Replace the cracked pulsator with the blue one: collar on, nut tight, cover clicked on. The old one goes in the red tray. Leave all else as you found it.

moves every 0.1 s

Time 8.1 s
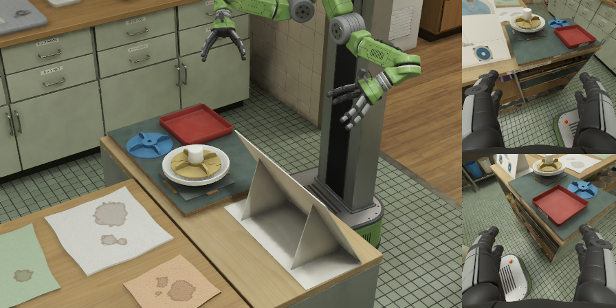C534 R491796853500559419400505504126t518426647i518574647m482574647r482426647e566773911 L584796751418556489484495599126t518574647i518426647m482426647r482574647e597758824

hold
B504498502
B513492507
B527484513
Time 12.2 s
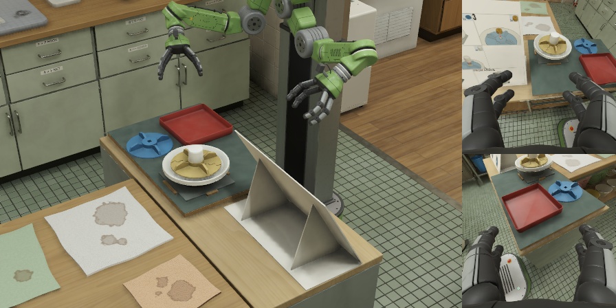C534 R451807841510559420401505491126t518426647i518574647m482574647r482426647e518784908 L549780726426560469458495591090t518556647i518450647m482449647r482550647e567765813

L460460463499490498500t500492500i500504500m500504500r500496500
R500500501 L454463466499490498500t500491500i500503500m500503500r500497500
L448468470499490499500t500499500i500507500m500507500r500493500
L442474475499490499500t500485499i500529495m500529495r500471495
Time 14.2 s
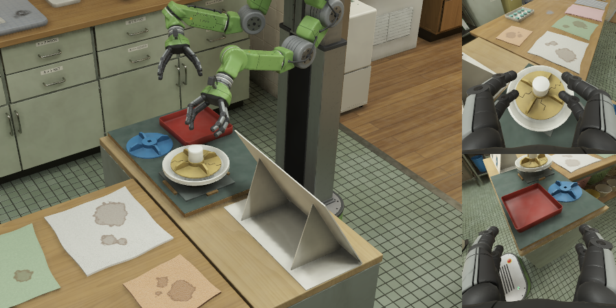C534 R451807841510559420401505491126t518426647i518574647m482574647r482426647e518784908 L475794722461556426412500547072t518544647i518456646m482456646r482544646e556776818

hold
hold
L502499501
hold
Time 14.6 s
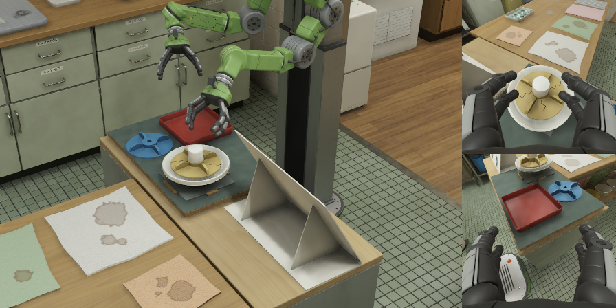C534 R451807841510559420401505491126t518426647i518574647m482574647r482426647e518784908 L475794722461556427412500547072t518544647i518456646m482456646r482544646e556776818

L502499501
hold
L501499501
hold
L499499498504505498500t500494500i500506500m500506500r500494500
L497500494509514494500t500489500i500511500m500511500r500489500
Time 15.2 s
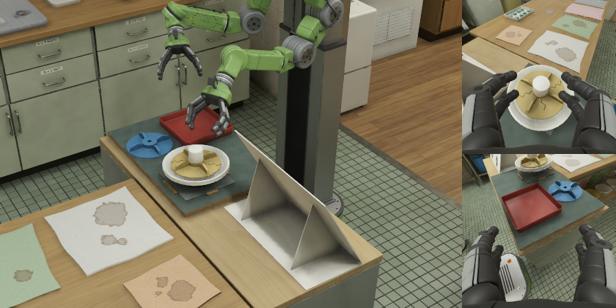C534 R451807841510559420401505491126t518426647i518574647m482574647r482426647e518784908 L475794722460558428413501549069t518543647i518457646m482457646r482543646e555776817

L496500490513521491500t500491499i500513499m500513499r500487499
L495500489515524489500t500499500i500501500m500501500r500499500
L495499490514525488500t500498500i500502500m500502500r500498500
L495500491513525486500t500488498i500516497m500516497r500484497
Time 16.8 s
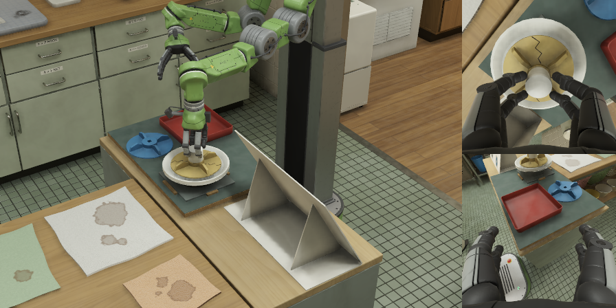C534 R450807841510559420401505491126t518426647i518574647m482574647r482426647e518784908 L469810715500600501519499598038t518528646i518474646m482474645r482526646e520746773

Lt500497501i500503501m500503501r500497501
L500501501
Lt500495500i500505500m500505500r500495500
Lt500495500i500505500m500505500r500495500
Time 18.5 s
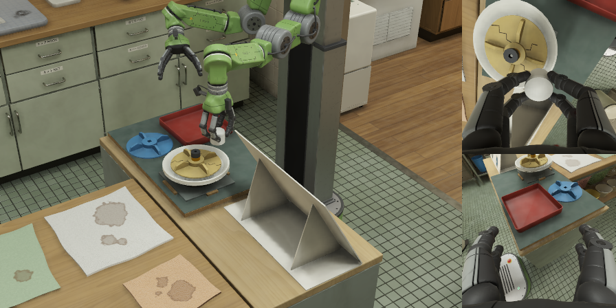C534 R451807841510559420401505491126t518426647i518574647m482574647r482426647e518784908 L486798719499600499564501577025t520520645i518479646m482481646r482519646e533751782

L546519514501546499500
L544522513501546499500
L542528513500546499500
L541533513500546499500
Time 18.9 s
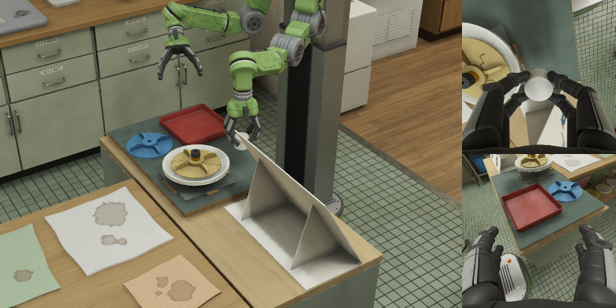C534 R451807841510559420401505491126t518426647i518574647m482574647r482426647e518784908 L507808725499600500599501514025t520520645i518479646m482481646r482519646e544763791

L536539511500544499500
L528544508500540499500
L517541506500530499500
L507531503500517499500
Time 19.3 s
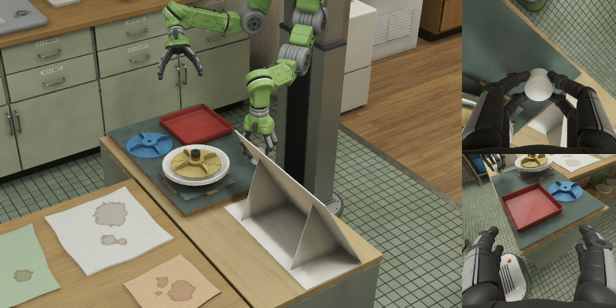C534 R451807841510559420401505491126t518426647i518574647m482574647r482426647e518784908 L519825728500600500592500461024t520520645i518479646m482481646r482519646e550775797

L502519501500507500500t499484494i501525490m501524490r501477490
L501509501t500501500i500501500m500501500r500499500
Li500499500m500499500r500501500
Lt500501500i500499500m500499500r500501500
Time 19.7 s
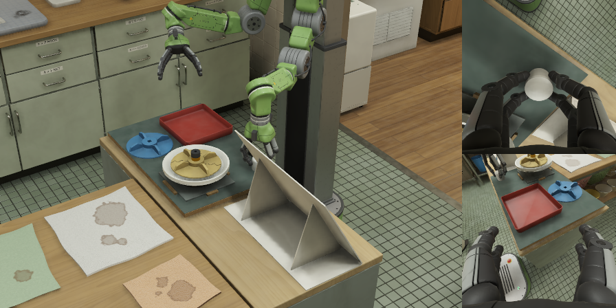C534 R450807841510559420401505491126t518426647i518574647m482574647r482426647e518784908 L519830728500600500589500455028t520522646i518478646m482479646r482521646e551777798

L500498501t500501500i500499500m500499500r500501500
L500498501t500502500i500499500m500499500r500501500
L500498501t499508500i500493500m500492500r500509500
Lt499509500i500492500m500490500r500511500
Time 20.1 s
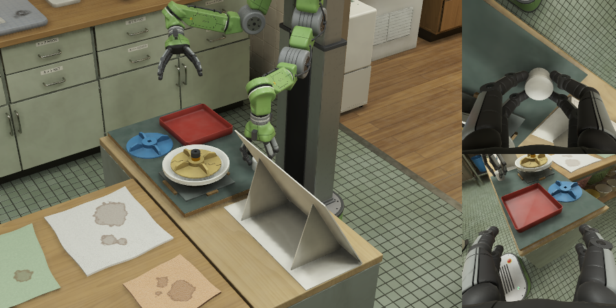C534 R451807841510559420401505491126t518426647i518574647m482574647r482426647e518784908 L519829728500600500589500455035t520526646i518474647m482476646r482524646e551777798

Lt499505500m500493500r500508500
Li500498500r500503500
hold
L501492501r500499500
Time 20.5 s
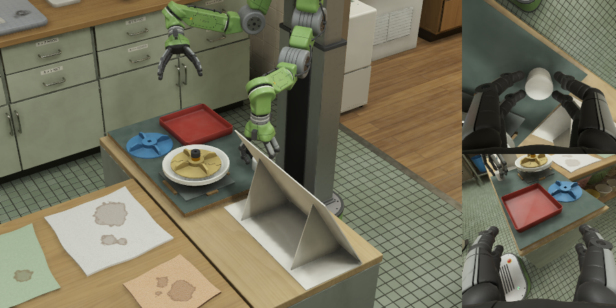C534 R451807841510559420401505491126t518426647i518574647m482574647r482426647e518784908 L519829729500600500589500455046t519531646i518469647m482469646r482532646e551777798

L501479501
L497465500500509500500t500495500i500506500m500505500r500495500
L491455498500524500500t500490500i500511500m500511500r500490500
L482453495500537500500t500497500i500506499m500506499r500494499
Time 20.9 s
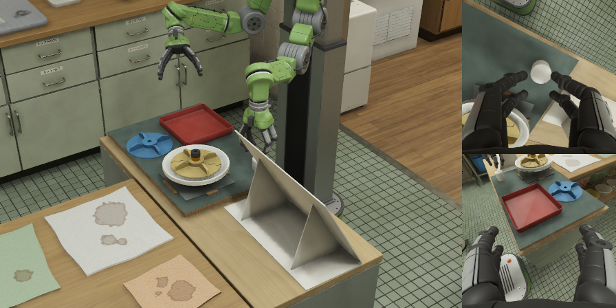C534 R451807841510559420401505491126t518426647i518574647m482574647r482426647e518784908 L517815728500600500578500437033t519524646i518476647m482475646r482525646e550772796

L474459493500544500500t500486496i500521493m500521493r500479493
Re500501500 L469468492500547500500t500497500i500503500m500503500r500498500e481475481
Re500502500 L467474491500547500500t500498501m500500502r500500502e481473482
L466478491500546500500t500494499i500509498m500508499r500492499e479477481
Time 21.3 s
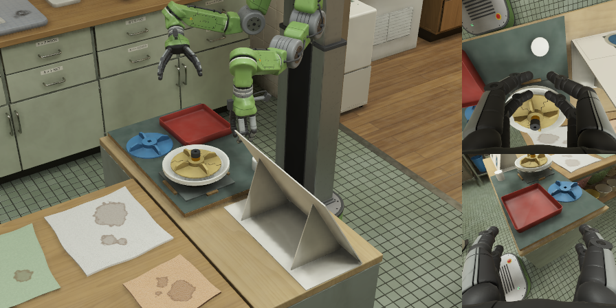C534 R451807841510559420401505491126t518426647i518574647m482574647r482426647e518784908 L506803725500600500531500405021t519520646i518483645m482482645r482518645e543762789

L465482491500546500500t500500501i500497501m500498501r500502501e478482481
L464485491499546500500r500503501e477486482
Re500499500 L463487490499546501500m500493502e475490482
L461490490500546501500i500497501
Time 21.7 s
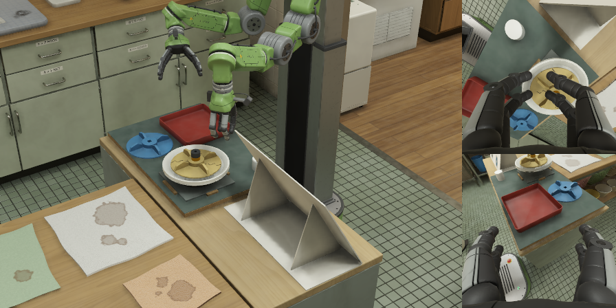C534 R451807841510559420401505491126t518426647i518574647m482574647r482426647e518785908 L489797720501600501459501409023t519519647i518480646m482481646r482519646e533756781

L458491489500547501500
L458498490499545501500
L460505490499541501500
L470513492499531501500
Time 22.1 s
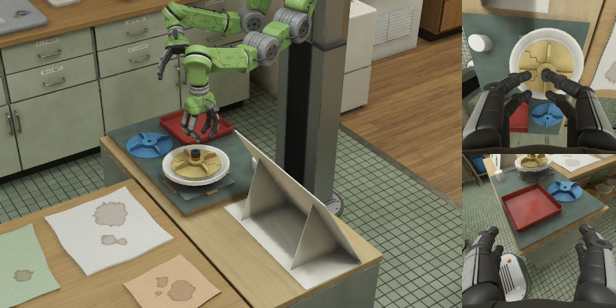C534 R450807841510559420401505491126t518426647i518574647m482574647r482426647e518784908 L472797715501600501414502448023t519519647i518480647m482480646r482520646e521752773

L484518496499519501500
L495517500499509502500
L500509501
hold
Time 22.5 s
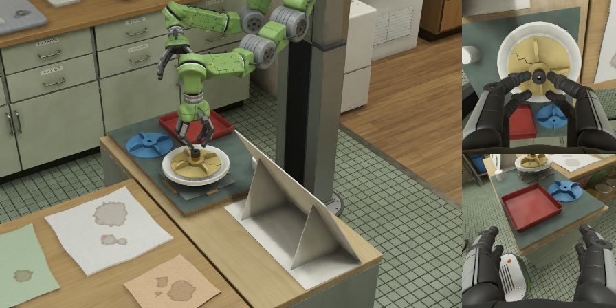C534 R451807841510559420401505491126t518426647i518574647m482574647r482426647e518784908 L469802715500600501409500460023t519519647i518480647m482480646r482520646e518754772

L502499501499499500500
hold
hold
L500509501t500495500i500505500m500505500r500496500
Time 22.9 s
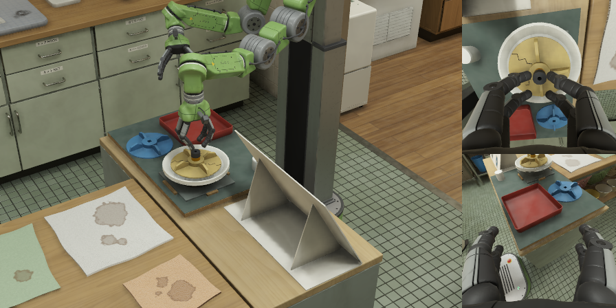C534 R451807841510559420401505491126t518426647i518574647m482574647r482426647e518784908 L469803714500600500409500459023t519519647i518480647m482480646r482520646e519754772

L500519501
L500522501r500496500
L500516500t500497499i500504499m500504499r500496499
L501509501t500493497i500510496m500510496r500490496
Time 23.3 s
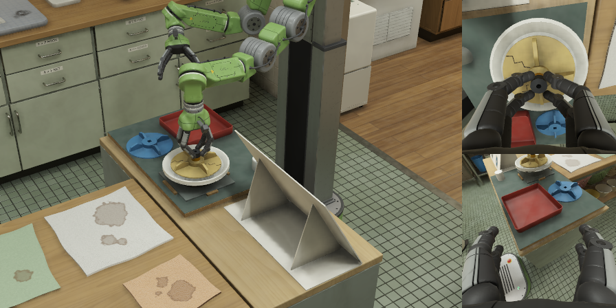C534 R451807841510559420401505491126t518426647i518574647m482574647r482426647e518784908 L469810714500600500409500459013t519514646i518485646m482485646r482515646e519756772

L501503501t500496500i500504500m500504500r500496500
L501500501i500502501m500497501r500503501
Lt500504502i500501502
Li500504501
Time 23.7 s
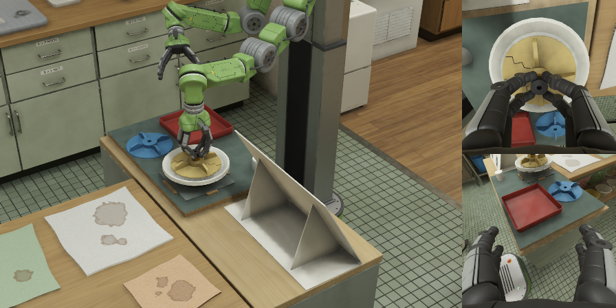C534 R451807841510559420401505491126t518426647i518574647m482574647r482426647e518784908 L469811714500600500409500459007t519512647i518490647m482486646r482515646e519757773

Li500505500
Li500506500
Lt500494498i500507497m500506498r500494498
L500498502t500488496i500513493m500514495r500486495
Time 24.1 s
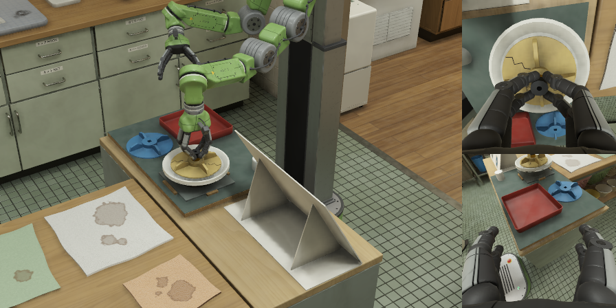C534 R451807841510559420401505491126t518426647i518574647m482574647r482426647e518784908 L469811714500600500409500459001t519511646i518494647m482487645r482514646e519757773

L499498503t499485494i500519489m500519492r500480492
L499498502
Li500516492m500514494r500486494
Lt500490495i500518490m500515493r500485493
hold
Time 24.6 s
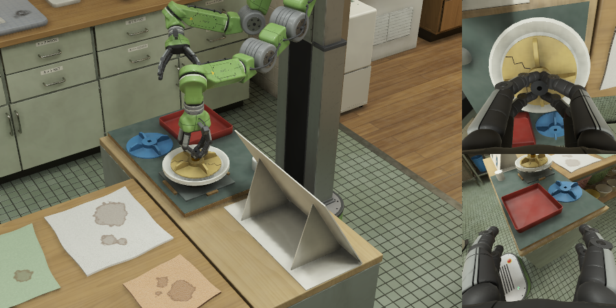C534 R451807841510559420401505491126t518426647i518574647m482574647r482426647e518784908 L469812714500600500409500459000t519507645i518495646m482491645r482510645e519757773

L499497502500487500500t499489495r500484493
L499497502500464500500m500515493
L499497502499446500500
L499497502499439500500
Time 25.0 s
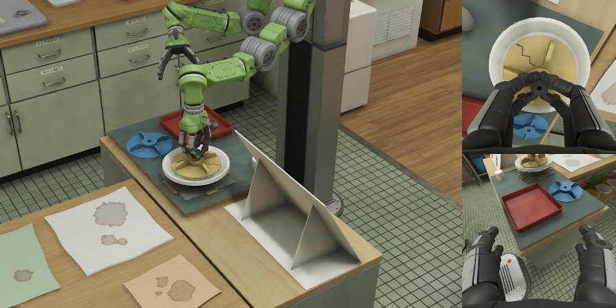C534 R451807840510559420401505491126t518426647i518574647m482574647r482426647e518784908 L469812715501600500442500418000t519506645i518495646m482491645r482509645e519756773

L499497501500438501500m500516493
L499498501500438501500
L500497501500437500500e499495500
L500497501500437500500
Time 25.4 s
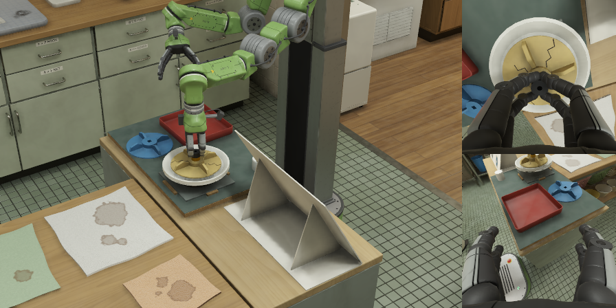C534 R451807841510559420401505491126t518426647i518574647m482574647r482426647e518784908 L469811715500600500514500401000t519507645i518495646m482492645r482510645e519754773

L500498500500438500500
L500497501500438500500
L500497501500438500500
L500498501500438500500
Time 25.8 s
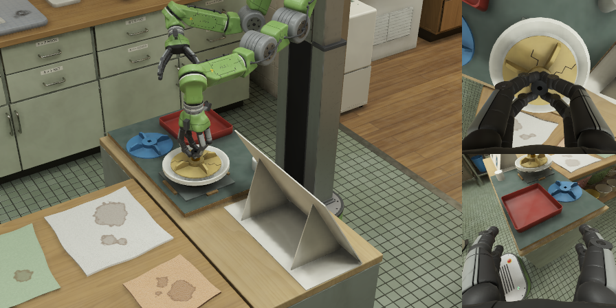C534 R451807841510559420401505491126t518426647i518574647m482574647r482426647e518785908 L469811715500600500590500457000t519507645i518495646m482492645r482510645e519751773

L501498501500438500500
L501497501500438500500
L501498501500438500500e499492499
L501498501500439500500
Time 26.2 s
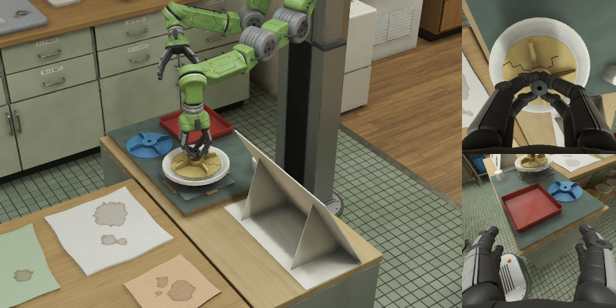C534 R450807841510559420401505491126t518426647i518574647m482574647r482426647e518785908 L469811715500600500591500541000t519507645i518495646m482492645r482510645e519747773

L501497501500439500500
L501498502500438500500e499496499
Re499500500 L501498502500438500500i500519490
L501498502500438500500e500500500
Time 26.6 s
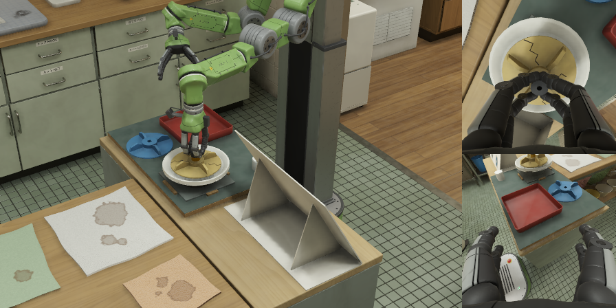C534 R451807840510559420401505491126t518426647i518574647m482574647r482426647e518785908 L469811714500600500527500596000t519506645i518495646m482491645r482509645e519745773

Re499497500 L501497502500438500500e499501500
L501498502500438500500e500504500
L501498502500438500500
Re499500500 L501498502499438500500e500501500
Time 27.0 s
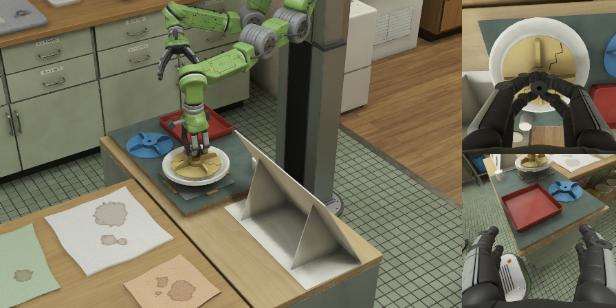C534 R451807840510559420401505491126t518426647i518574647m482574647r482426647e518784908 L469811714500600500444500583000t519506645i518495646m482491645r482509645e519745773

L500498502499439500500t499491496i500516492m500514494r500486494
L500498502500439500500t499499498i500505496m500505497r500495497e499497500
L500498502500465501500t499507501i500493500m500495501r500504501
L500498502500511500500t500510501i500488500m500492501r500507501
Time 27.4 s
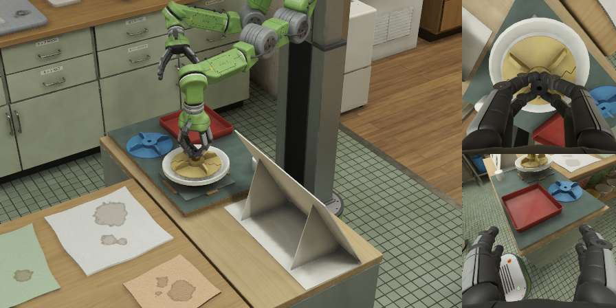C534 R451807841510559420401505491126t518426647i518574647m482574647r482426647e518784908 L469811714500600500406500535002t519510645i518492645m482489645r482511645e519745773

L500498502500547500500t500510502i500487501m500492502r500508502
L501498502500561500500t500506501i500490501m500493501r500507501
L501499502500563500500t500502501i500496501m500498501r500502501
Re499499500 L501499501500563500500i500501500e499511500
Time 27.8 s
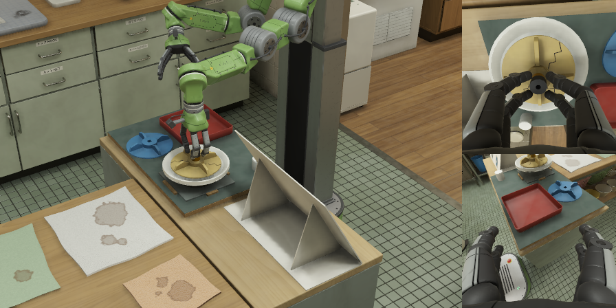C534 R451807841510559420401505491126t518426647i518574647m482574647r482426647e518784908 L469811715500600500453500588021t519518647i518481647m482482647r482518647e519747773

L500500501500563500500t500499500m500501500r500499500
L501500500500563500500
L501499501500563500500
L501499501500563500500
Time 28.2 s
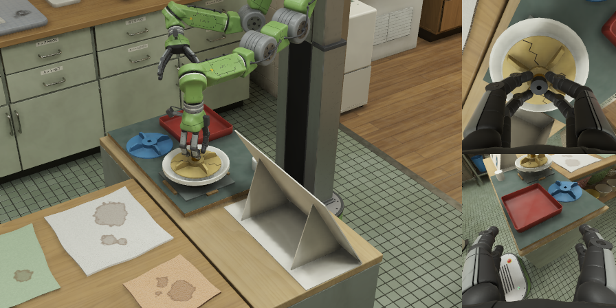C534 R451807841510559420401505491126t518426647i518574647m482574647r482426647e518784908 L469811715500600500549500587018t519517647i518483646m482482647r482517647e519751773

L501499501500563500500
L500499501500564500500
L501499501500563500500
L501499501500563500500
